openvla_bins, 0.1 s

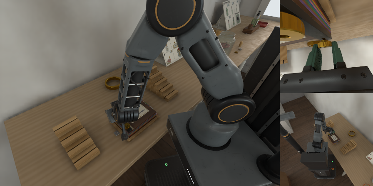R -114 87 665, -36 11 93, -86 35 -37, 26. Base. Camera 1445, -1 -74 -67

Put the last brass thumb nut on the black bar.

128 129 129 128 128 128 0 128 128 128
